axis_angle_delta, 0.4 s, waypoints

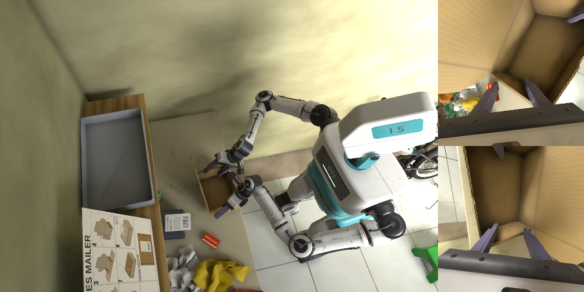R 526 -279 842, 53 -9 -84, 82 -20 54, 70. L 548 -79 845, 52 5 -85, -72 -51 -47, 70. Base. Camera 715 288 2235, -17 -44 -88, -95 32 2

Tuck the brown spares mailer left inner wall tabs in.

right position: 0.0 0.6 -1.1; rotation: 0.13 0.78 0.62 2.9; gripper: 7.0
left position: -0.2 0.7 -0.9; rotation: -0.74 -0.16 0.65 10.9; gripper: 7.0
base: 0.0 0.0 0.0
